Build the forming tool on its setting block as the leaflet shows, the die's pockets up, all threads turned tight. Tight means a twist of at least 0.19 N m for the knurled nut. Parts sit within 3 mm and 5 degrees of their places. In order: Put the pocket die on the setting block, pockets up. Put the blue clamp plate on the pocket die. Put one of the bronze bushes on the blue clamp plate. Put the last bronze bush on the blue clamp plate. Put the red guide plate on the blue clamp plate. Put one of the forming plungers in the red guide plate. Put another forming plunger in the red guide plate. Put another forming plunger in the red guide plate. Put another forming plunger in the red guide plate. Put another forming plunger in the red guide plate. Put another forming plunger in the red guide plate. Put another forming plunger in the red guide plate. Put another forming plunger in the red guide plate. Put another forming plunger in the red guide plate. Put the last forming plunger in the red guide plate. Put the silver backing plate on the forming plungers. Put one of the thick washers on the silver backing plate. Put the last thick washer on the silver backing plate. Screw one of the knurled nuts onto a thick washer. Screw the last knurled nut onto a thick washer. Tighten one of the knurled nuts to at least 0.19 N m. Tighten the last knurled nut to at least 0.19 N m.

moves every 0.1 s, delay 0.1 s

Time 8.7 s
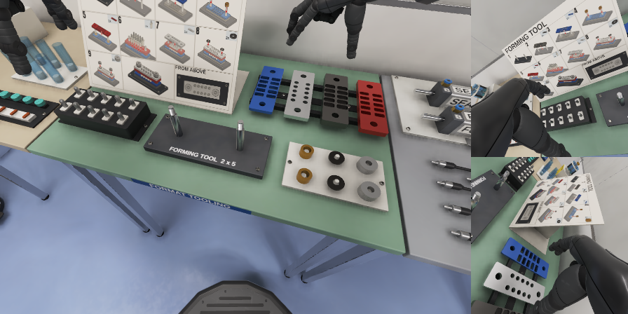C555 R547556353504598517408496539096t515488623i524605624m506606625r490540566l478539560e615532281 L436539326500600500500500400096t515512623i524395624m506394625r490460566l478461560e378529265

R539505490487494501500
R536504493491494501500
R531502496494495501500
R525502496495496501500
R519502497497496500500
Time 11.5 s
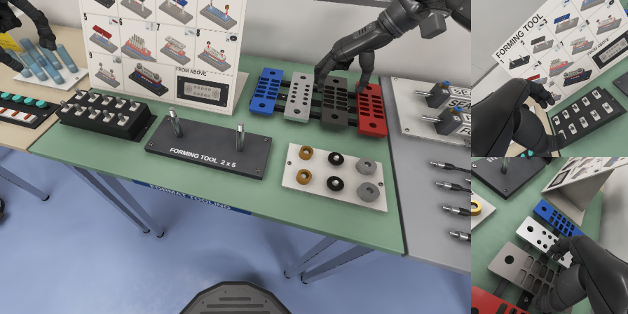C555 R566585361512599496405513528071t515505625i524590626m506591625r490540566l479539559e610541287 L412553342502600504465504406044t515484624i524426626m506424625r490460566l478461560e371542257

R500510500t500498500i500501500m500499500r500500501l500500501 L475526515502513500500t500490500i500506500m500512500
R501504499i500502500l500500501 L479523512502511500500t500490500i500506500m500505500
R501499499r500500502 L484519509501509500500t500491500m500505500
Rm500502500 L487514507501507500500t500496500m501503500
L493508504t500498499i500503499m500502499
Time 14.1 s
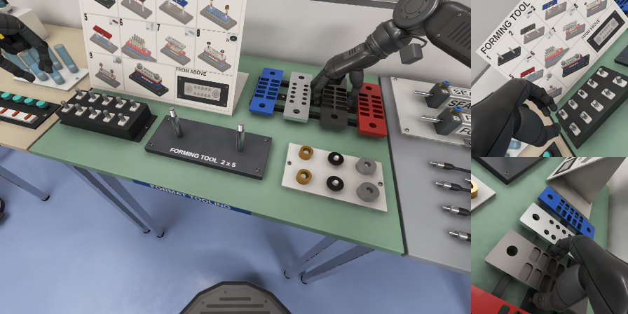C555 R566594362511599496405512528063t515508625i523586626m506585625r491540566l479539560e610546288 L402564349504600506448507415018t515469624i524436626m506437625r490460566l479461560e370546257

Ri501502500m500503500
Rt500500499m500503500
Rt500504500i500495500m500494500
Rt500510500i500489500m500488500
Rt500513500i500488500
Rt500506500i500488500m500501500
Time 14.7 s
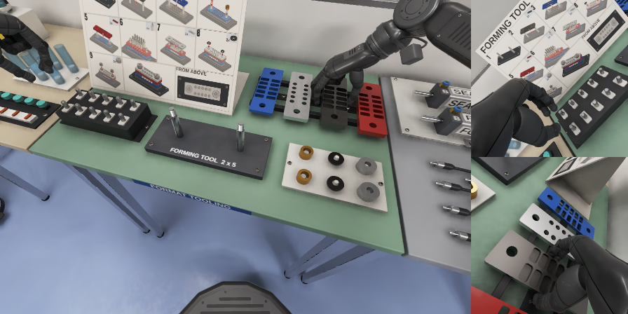C555 R566594362511599496405512528057t515509625i524581626m506581626r490540566l479539560e610546288 L402564349504600506448507415018t515469624i524436626m506437625r490460566l479461560e370546256

Rt500505500i500499500m500497500
Rt501517498i499494499m500492498r500500498l500500498
Rt502528495i499488498m500485496r500500497l501500497
Rt502531494i499485498m500484496
R502502499t502531494i499483498m499482496r500500497l501501497
R502501499r500500497
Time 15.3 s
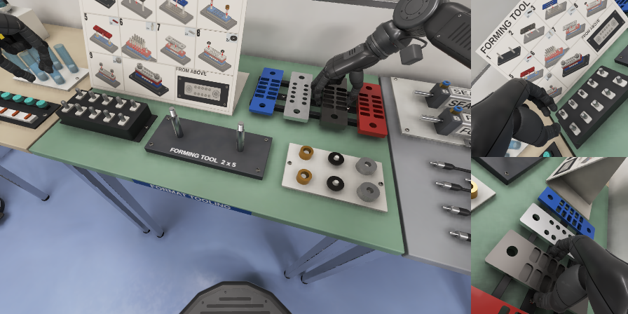C555 R566594362511599496405512528054t515512624i524581625m507581625r490540563l479539557e610546288 L402564349504600506448507415018t515469624i524436626m506437625r490460566l479461560e370546256

R502499498l501500498
R502497498r500500497l500500498
R503494498
R502492498r500501497l500500498
R502489499e498492501
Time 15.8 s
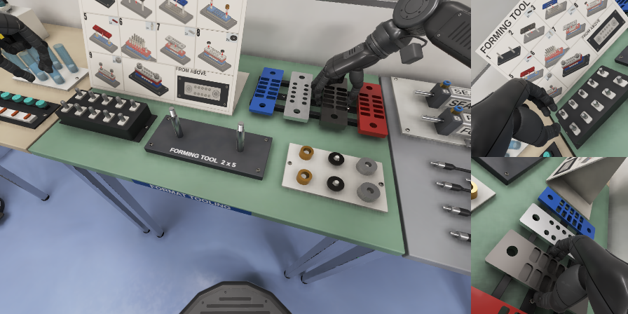C555 R566594362512599496405513528054t515511625i524580625m506580625r490540559l479540554e610546287 L402564348504600506448507415018t515469624i524436626m506437625r490460566l479461560e370546256

R500487499l500501498 Le500497499
R500486499
Rt502532493m500483495r499501499
R499490499
hold
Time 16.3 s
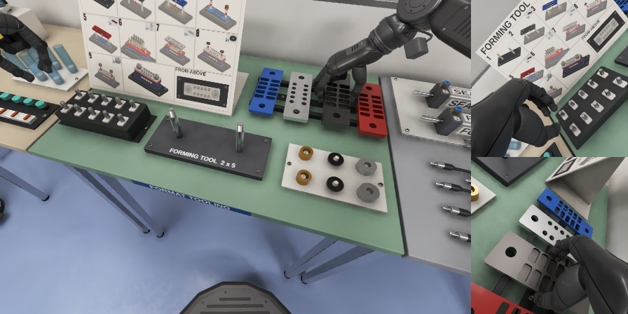C555 R567592362512599496405513528047t515515624i524580625m506574624r490541557l478541551e610544287 L402564348504600506448507415018t515469624i524436626m506437625r490460566l479461560e370545255

Rt502529493i498478496m500489498r500502499l500501499
hold
Rm500492499
R499495498
Rt504531492i498482497
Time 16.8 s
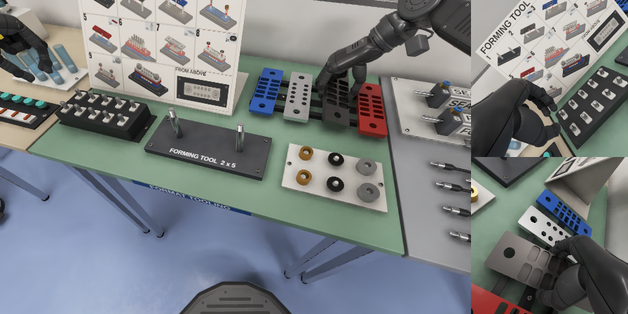C555 R566591362513599496405513528042t514516624i524576625m506569624r490543556l478542551e610543287 L402564348504600506448507415018t515469624i524436626m506437625r490460566l479461560e370545255

R499495498
hold
hold
R500497498
R500499498
R500500498
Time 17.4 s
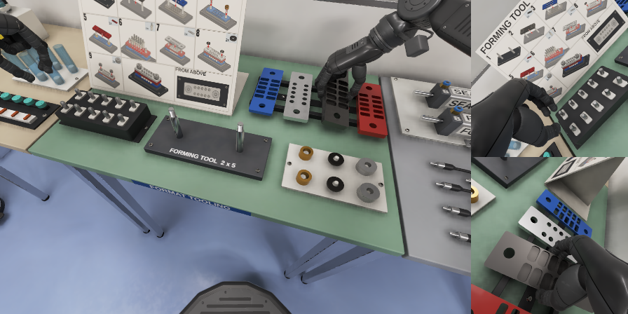C555 R566591362512599496405513528042t514516624i524577625m506569624r490543556l478542551e610544287 L402564348504600506448507415018t515469624i524436626m506437625r490460566l479461560e370545255

R500500499
R500500499
R500500499t505531492
R500500499
R500499499
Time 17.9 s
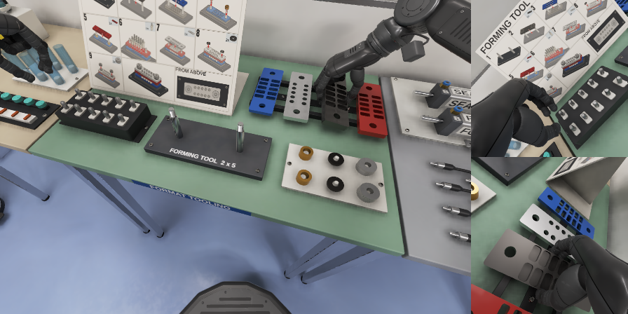C555 R566593362512599496405513528042t515516624i524576625m506570624r490543556l478542551e610545287 L402564348504600506448507415018t515469624i524436626m506437625r490460566l479461560e370545255

R500498498
hold
R500496498
hold
R500496499
hold
R500499499t503524495i498486498m500494499
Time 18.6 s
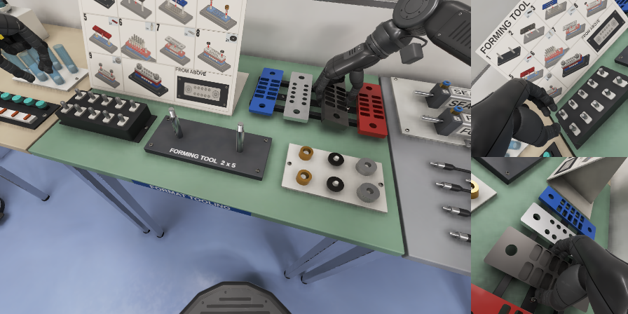C555 R566594362512599496405513528042t515517624i524576625m506570624r490543556l478542551e610545287 L402564348504600506448507415018t515469624i524436626m506437625r490460566l479461560e370545255

Rt501508499i499495500m500498500
Rt500499500i500501500m500501500
Rt500499500
Rt500499500i500502500m500501500
Rt500499500i500502500m500501500
Rt500496500i500505500m500507500r500499501l500499501
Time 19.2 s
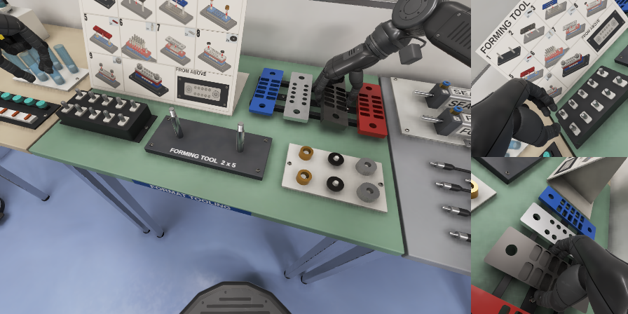C555 R566594362513599496405513528048t515513625i524579625m507573625r490543556l478542551e610545288 L402564349504600506448507415018t515469624i524436626m506437625r490460566l479461560e370546256

Rt500491499i500512500m500515499r500499502l501497503
Rt500489499i500516500m500518499r500498506l500499504
Ri499515500m499515499r500499504l501499503
Rt500498500i499510499m500507500r500497504l501500506
Rt500502500m500502500r500499505
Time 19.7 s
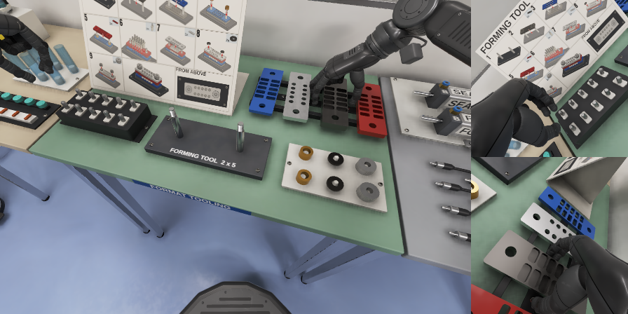C555 R566594362512599496405513528078t515501624i524595625m506593625r490541561l478540555e610545288 L402564349504600506448507415018t515469624i524436626m506437625r490460566l479461560e370546256

Rt500503501
Ri500495501m500499501r500501503l500500502
Ri500491501m500498501
R501496498m500498501r500500501
R501493498i501495500m500498501
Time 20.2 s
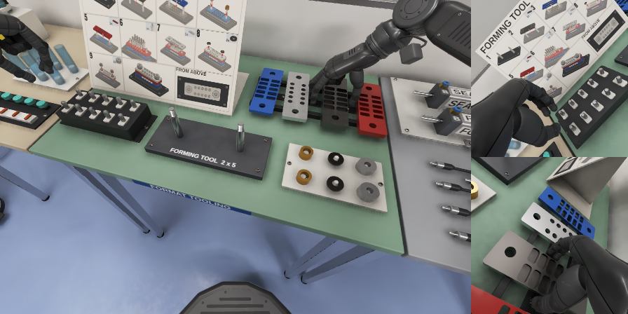C555 R566594362512599496405513528073t515504625i523592625m506592625r490540566l479539560e610545288 L402564349504600506448507415018t515469624i524436626m506437625r490460566l479461560e370546256

R501488499m500498501
R501486499m500498500
R500486499
R500489499
hold
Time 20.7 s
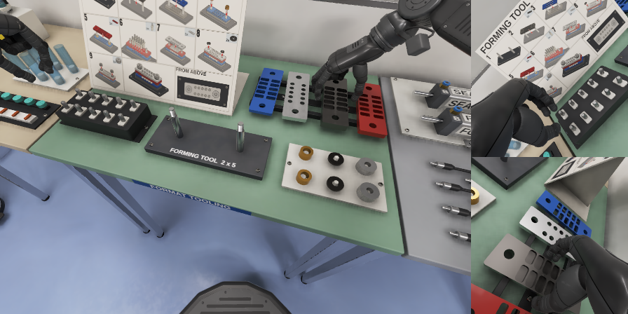C555 R566589362512599496405513528070t515504625i524589625m506589626r490540566l479539560e610543288 L402564349504600506448507415018t515469624i524436626m506437625r490460566l479461560e370546256

R501497499
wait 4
R501499499
hold
hold
R501504498500499500500i500499500m500499500
R501510497t500506500i499496500m500496499r500500499l500500499
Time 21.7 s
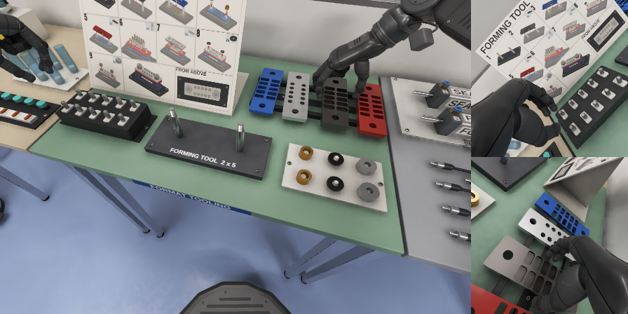C555 R566588362512599496405513528070t515504625i524589625m506589625r490540566l479539560e610543288 L402564349504600506448507415018t515469624i524436626m506437625r490460566l479461560e370546256

R501514496t500500499i500499500m500499500r500501500l500499500
R501513498t500504500i500497500m500497500l500500499
R501510499t500498500i500501500m500501500r500500501l501500500
R501508499m500501500
Rl500500501
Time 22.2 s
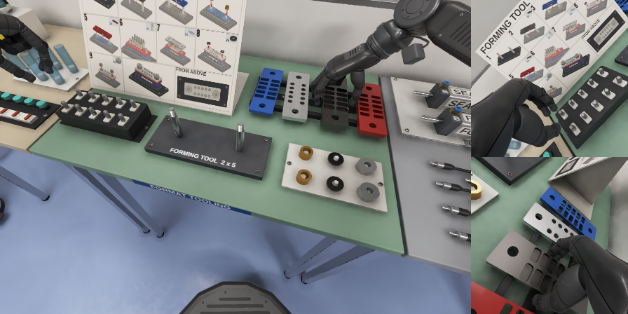C555 R566594361512599496405513527065t515506625i524586625m506586625r490540566l479539559e611546287 L402564349504600506448507415018t515469624i524436626m506437625r490460566l479461560e370546256

hold
R501503499500499499500i500502500m500502500
Rm500503501
Ri500503500
Rm501503501
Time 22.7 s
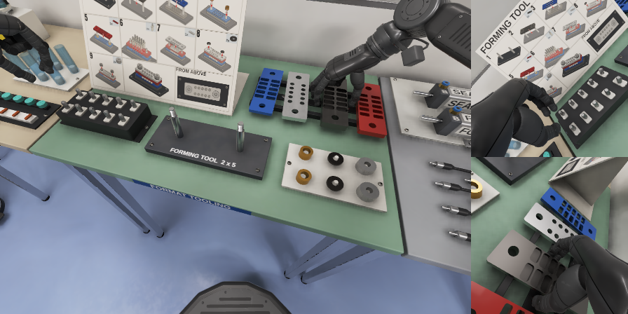C555 R566594362512599497404512527066t515506625i523587625m506587625r490540567l478539560e611546288 L402564349504600506448507415018t515469624i524436626m506437625r490460566l479461560e370546256

Rt500504499i500494500m500495500
Rt500510500i500488500m500489500
Rt500511500i500488500m500488500
Rt499500500i500488500m500488500
Rt500507500i500499500m500499500r500500499l500500499
Rt501521498i499494499m500494498r500500497l501500497
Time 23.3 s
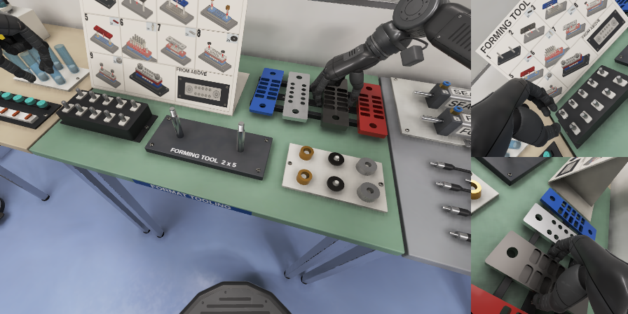C555 R566594362512599497404512526057t515507624i524579626m506579626r490540566l478539560e611546288 L402564349504600506448507415018t515469624i524436626m506437625r490460566l479461560e370546256

Rt502534494i499490498m500490497
Rt502533493i499487498m500487496r500500497
R502502499t502532493i499483498m500484496r500500497l501500497
R501500499t502531494m499483496r500500497
R502499499r500500497
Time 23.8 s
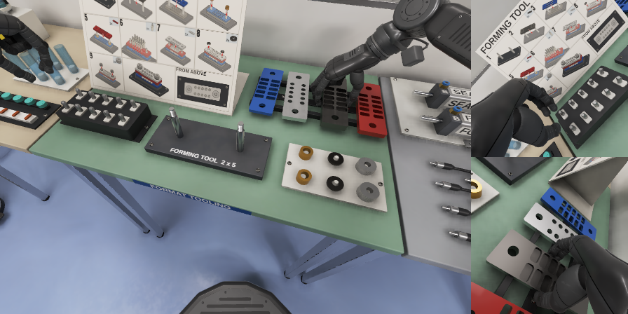C555 R566594362512599497404512527054t515512624i524581625m506581625r490540562l479539555e611546288 L402564349504600506448507415018t515469624i524436626m506437625r490460566l479461560e370546256

R502496499r500500497l500500498
R502494498
R502491498m500483496r500501497l500500498e499493501
R501489498e499492500
R500486499
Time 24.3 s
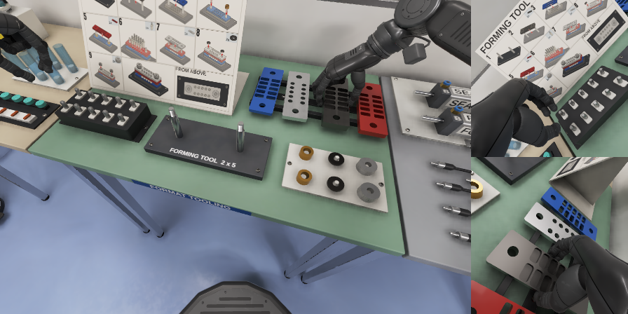C555 R567593361513599496405514526054t515512625i524581626m506581625r491541558l479539553e611545286 L402564348504600506448507415018t515469624i524436626m506437625r490460566l479461560e370545255

R498486499r499501499l500501499
hold
R499490499
Rr500501499l500501499
hold
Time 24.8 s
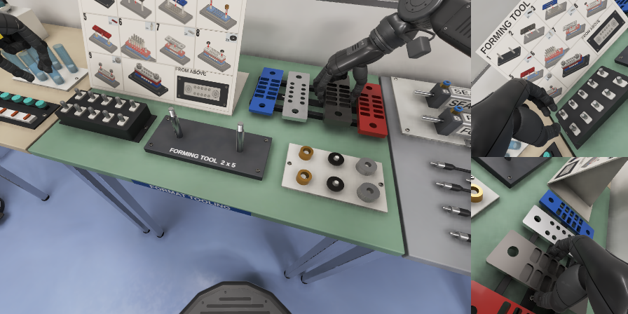C555 R566590361513599496404513526054t515512625i524581626m506581625r490541557l479540552e610543287 L402564348504600506448507415018t515469624i524436626m506437625r490460566l479461560e370545255

hold
hold
R499496499
hold
R499496498
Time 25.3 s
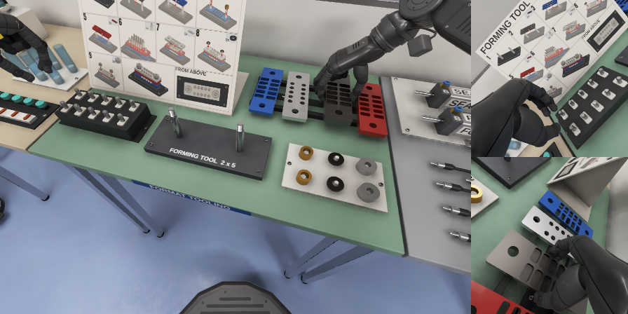C555 R566590361513599496404513526054t515512625i524581626m506581625r490542556l478541551e610544287 L402564348504600506448507415018t515469624i524436626m506437625r490460566l479461560e370545255

hold
hold
hold
R500491499
R500487499
R499481499
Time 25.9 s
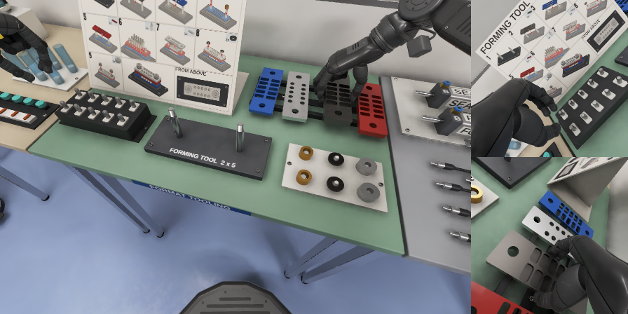C555 R566590361513599496405513526054t515512625i524581626m506581625r490542556l478541551e610543287 L402564348504600506448507415018t515469624i524436626m506437625r490460566l479461560e370545255

R499477498500501500500
R498471498500504500500
R496467498500508500500t503531493i498483497r500501499l500501500
R491464496500513500500
R486463493500516500500e502481493
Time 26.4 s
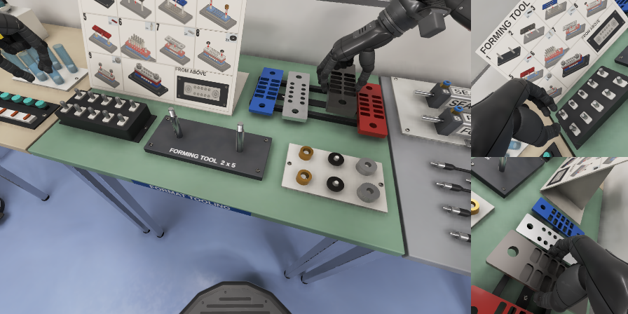C555 R565579361512599495407513533054t515512624i524581625m506581625r490542556l478542551e610538286 L402564348504600506448507415018t515469624i524436626m506437625r490460566l479461560e370545255

R478466489500519500500e502480493
R470472486500520499500e500480494
R464480484500521499500e498482496
R461487483500521500500e496484498
R460492483500521500500e493485500
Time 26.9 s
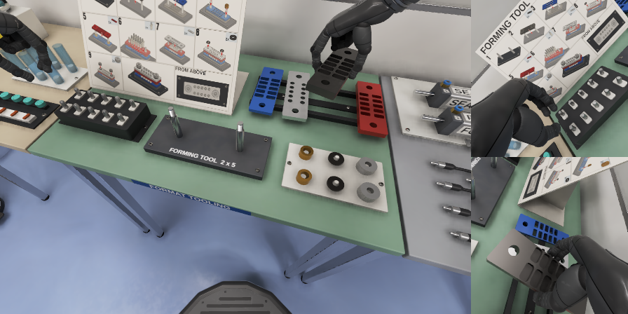C555 R553568355511599492422514560054t516512624i524581625m506581625r490543556l478542551e611530283 L402564348504600506448507415018t515469624i524436626m506437625r490460566l479461560e370545255

R460495482500521500500e490483502
R461496482500521500500e486481504
R461495482500521500500
R460494483500522500500
R460494482500522500500
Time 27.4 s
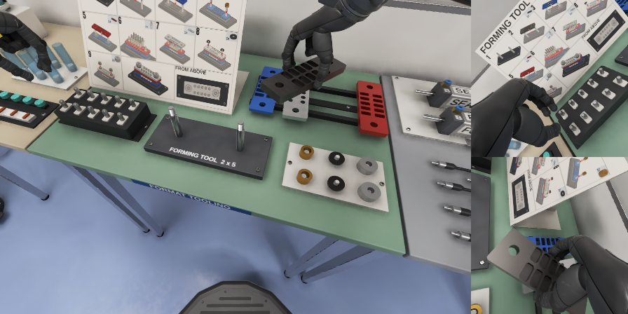C555 R534567347508599488446514583054t516512625i524581625m506581625r490543556l478542551e604521285 L402564348504600506448507415018t515469624i524436626m506437625r490460566l479461560e370545255

R460495482500522500500
R461495482500521500500
R461495483500521500500t500531494e463479510
R462495483500521500500e460479509
R464495483501520500500e459480507
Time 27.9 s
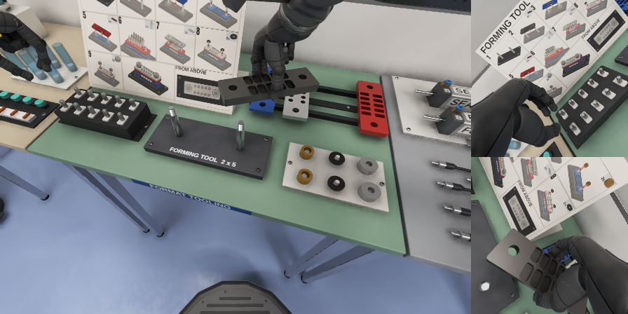C555 R514568339505599486478515597054t516512625i524581625m506581625r490543556l478542551e589512290 L402564348504600506448507415018t515469624i524436626m506437625r490460566l479461560e370545255

R465495483500520500500e458483506
R468496484500518500500e459487505
R470495486500517500500e460489504
R473495487500515500500e463492503
R475494488500514500500e464492501
